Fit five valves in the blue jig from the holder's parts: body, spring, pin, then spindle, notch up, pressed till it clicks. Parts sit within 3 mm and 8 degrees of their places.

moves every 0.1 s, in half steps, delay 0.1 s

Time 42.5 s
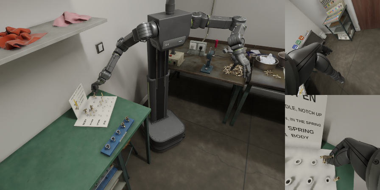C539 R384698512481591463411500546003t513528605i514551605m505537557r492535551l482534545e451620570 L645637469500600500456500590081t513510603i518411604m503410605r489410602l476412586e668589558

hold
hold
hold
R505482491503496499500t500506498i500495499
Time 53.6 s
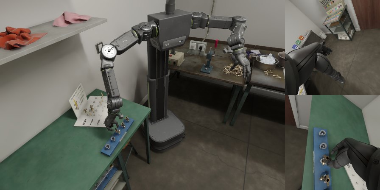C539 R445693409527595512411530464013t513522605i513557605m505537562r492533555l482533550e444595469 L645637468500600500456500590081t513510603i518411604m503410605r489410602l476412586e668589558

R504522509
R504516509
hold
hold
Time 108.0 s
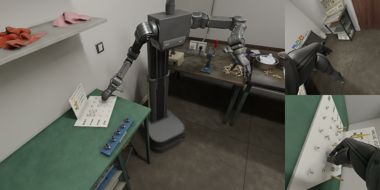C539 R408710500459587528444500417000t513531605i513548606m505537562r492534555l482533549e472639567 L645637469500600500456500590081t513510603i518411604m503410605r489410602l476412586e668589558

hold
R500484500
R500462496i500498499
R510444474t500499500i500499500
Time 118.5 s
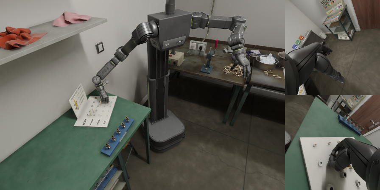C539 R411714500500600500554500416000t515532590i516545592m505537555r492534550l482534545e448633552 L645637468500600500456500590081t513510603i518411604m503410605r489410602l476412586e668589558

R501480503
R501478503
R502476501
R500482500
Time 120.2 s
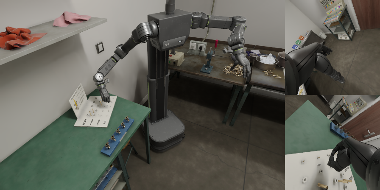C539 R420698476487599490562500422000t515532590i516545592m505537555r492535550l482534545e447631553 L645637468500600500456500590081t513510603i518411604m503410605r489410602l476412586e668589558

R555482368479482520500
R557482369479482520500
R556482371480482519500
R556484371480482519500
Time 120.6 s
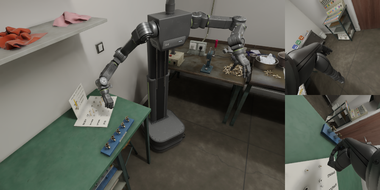C539 R429695452477595477571500429000t515532590i516545592m505537555r492535550l482534545e446635543 L645637468500600500456500590081t513510603i518411604m503410605r489410602l476412586e668589558

R554484370478482518500
R554484370478482518500
R554484370477484517500
R553484371477484517500
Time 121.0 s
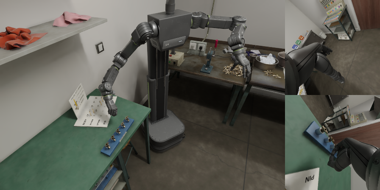C539 R438693430471589464577500436000t515532590i516545592m505537555r492535550l482534545e447639530 L645637468500600500456500590081t513510603i518411604m503410605r489410602l476412586e668589558

R551484379479484516500
R542486399481486512500
R532488424485490510500
R520492454
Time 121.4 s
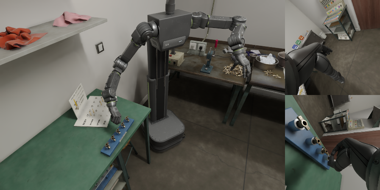C539 R444691414467583454581500442000t515532590i516545592m505537555r492535550l482534545e449641517 L645637468500600500456500590081t513510603i518411604m503410605r489410602l476412586e668589558

R510496478495496504500
hold
hold
hold
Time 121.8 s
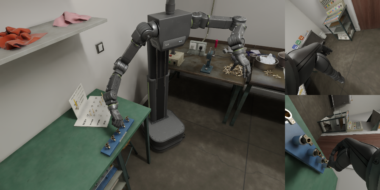C539 R446690410466581451583500444000t515532590i516545592m505537555r492535550l482534545e449641514 L645637468500600500456500590081t513510603i518411604m503410605r489410602l476412586e668589558

hold
Re480482498
Re461464496
Re445446491
R500500504495500501500e447446495
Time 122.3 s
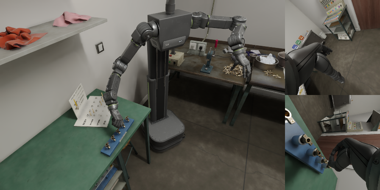C539 R446690409466581451583501444000t515532590i516545592m505537555r492535550l482534545e445637514 L645637468500600500456500590081t513510603i518411604m503410605r489410602l476412586e668589558

R501502505486500508500e465464505
R504508509474500517500
R506514510460500525500
R508516514449500533500
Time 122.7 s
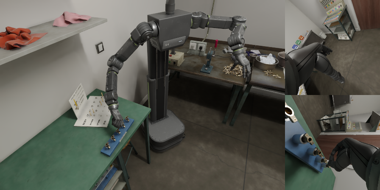C539 R446691410462574445583500444000t515532590i516545592m505537555r492535550l482534545e441634516 L644637468500600500456500590081t513510603i518411604m503410605r489410602l476412586e668589558

R506518513445500535500
R505516512449500533500
R504514509459500527500
R503510506469500522500
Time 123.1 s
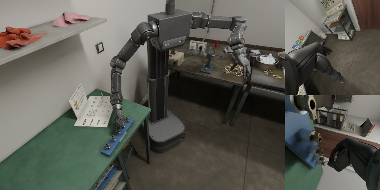C539 R446693411451549428583500444000t515532590i516545592m505537555r492535550l482534545e445637521 L645637469500600500456500590081t513510603i518411604m503410605r489410602l476412586e668589558

R501508505477500517500
R502506504481500512500
R501504503484500512500
R501504503485500510500
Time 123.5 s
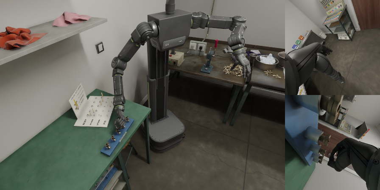C539 R446694411447534422583500444000t515532590i516545592m505537555r492535550l482534545e446639521 L645637468500600500456500590081t513510603i518411604m503410605r489410602l476412586e668589558

R500504504485500510500
R500506504485500510500
R501504503485500510500
R501508503485500510500
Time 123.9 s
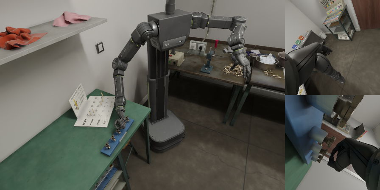C539 R446695411445525420583500444000t515532590i516545592m505537555r492535550l482534545e448640520 L645637468500600500456500590081t513510603i518411604m503410605r489410602l476412586e668589558

R501512503489500507500
R501512503493500505500
R501508503t501502499i501496497r499501499
hold
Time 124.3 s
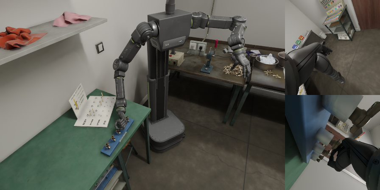C539 R447697411445518419583500444000t515532590i516545591m505537555r492535550l482534545e449641518 L645637468500600500456500590081t513510603i518411604m503410605r489410602l476412586e668589558

hold
hold
R499500502
R499502502
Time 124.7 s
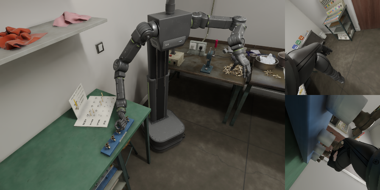C539 R447697411444517419583500444000t515532590i517545591m505537555r491535550l482534545e449641518 L645637468500600500456500590081t513510603i518411604m503410605r489410602l476412586e668589558

R499504502
R499506502
hold
R499504502
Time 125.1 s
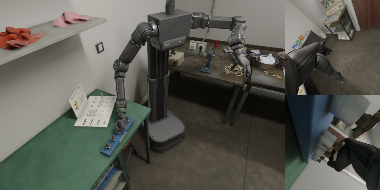C539 R446698411445517419583500444000t515532590i517545591m505537555r491535550l482534545e450641518 L645637468500600500456500590081t513510603i518411604m503410605r489410602l476412586e668589558

hold
hold
Rt500501500i500497499m500500501
Rt500502500
hold
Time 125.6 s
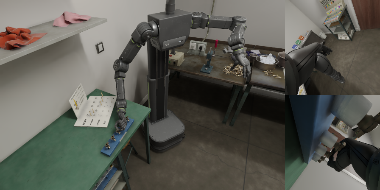C539 R447698411444517419583500444000t515531590i517544591m505537556r491535550l482534545e450641517 L645637468500600500456500590081t513510603i518411604m503410605r489410602l476412586e668589558

Rt500503499i500496498
hold
Rt500504498
Rt500503499i500497498
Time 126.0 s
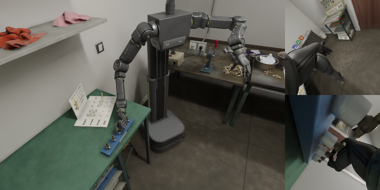C539 R447698411444518419583500444000t515531591i516544591m505537556r491535550l482534545e450641517 L645637468500600500456500590081t513510603i518411604m503410605r489410602l476412586e668589558

Rr500500501
hold
Rt500502499i500498499
Rt500501500i500499500
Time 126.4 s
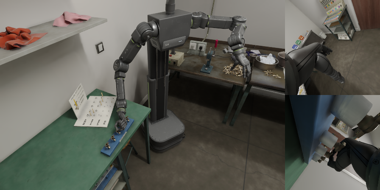C539 R447698411444518419583500444000t515531591i516544591m505537556r491535550l482534545e450641517 L645637468500600500456500590081t513510603i518411604m503410605r489410602l476412586e668589558

Rt500499500i500501500r500500499
hold
Rt500497500i500502500
Rt500497500i499503500
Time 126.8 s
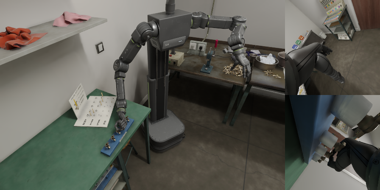C539 R447698411444518419583500444000t514530591i516545591m505537556r491535550l482534545e450641517 L645637468500600500456500590081t513510603i518411604m503410605r489410602l476412586e668589558

Rt500494500i499507500m500500501r500500501
Rt500497500i499508500m500499503l500500501
Ri499508500m500499504r500500503
Rt500500499i499503500m500499503l500500501
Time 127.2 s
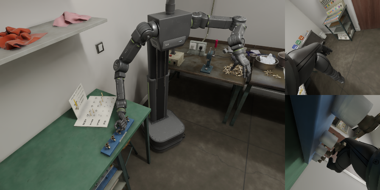C539 R446698411444518419583500444007t514526591i515554591m505537559r491535551l482534546e450641517 L645637468500600500456500590081t513510603i518411604m503410605r489410602l476412586e668589558

Ri500499500m500500503l500500501
Rr500500502l500500501
Rl500500501
Rm500500501l500500501
Rl500500501
R499494502r500499501l500500501
R499488502l501500501
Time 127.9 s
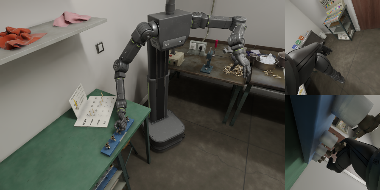C539 R446698411444518419583500444006t514526590i515553592m505536562r491535554l481534548e450641517 L645637468500600500456500590081t513510603i518411604m503410605r489410602l476412586e668589558

R501476503
R501464503e487490515
R501450503r500500501l500500501
R499438502
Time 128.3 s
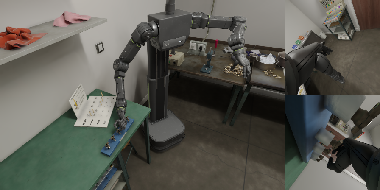C539 R447695411444518419583500444006t514526590i515553592m505536562r491534555l482534549e448640520 L645637468500600500456500590081t513510603i518411604m503410605r489410602l476412586e668589558

R501448503
Rl500499501
hold
R499494502
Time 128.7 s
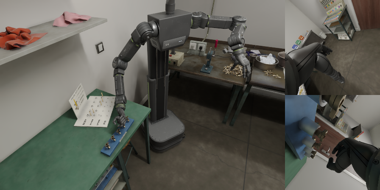C539 R447687411444518419583500444006t514526590i515553592m505536562r491534556l482533550e447639523 L645637468500600500456500590081t513510603i518411604m503410605r489410602l476412586e668589558

Rl501500500
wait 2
Rt500498503i499503504
Rt501489511i498513512
Rt499476514i497527513
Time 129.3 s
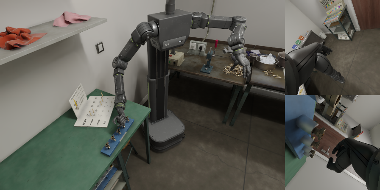C539 R446687411444518419583500444008t514525592i514555594m505536562r492534556l482533550e447639524 L645637468500600500456500590081t513510603i518411604m503410605r489410602l476412586e668589558

Rt500472511i499531507
Rt499475503i500520501
Rt499486499i501510498
Rt499492498
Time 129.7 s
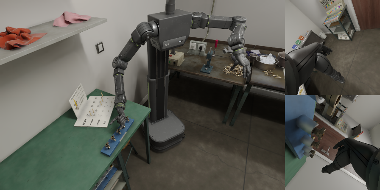C539 R446687411444518419583500444054t514495605i512587604m505536562r492534556l482533550e447639524 L645637468500600500456500590081t513510603i518411604m503410605r489410602l476412586e668589558

hold
hold
R499498502511498493500t500503501i500492502
R499498502526496483500t500509501i500486501
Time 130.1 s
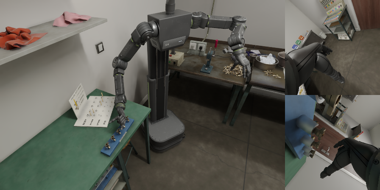C539 R446687411445519419583500444060t513490603i513587604m505536562r492534556l482533550e447639524 L645637468500600500456500590081t513510603i518411604m503410605r489410602l476412586e668589558

R498498503545494470500t500511501i500484501
R498500503559492462500t499511500i500488500
R498500503569490456500t499511500i500488500
R499500502575490453500t500512500i500487500e433418436
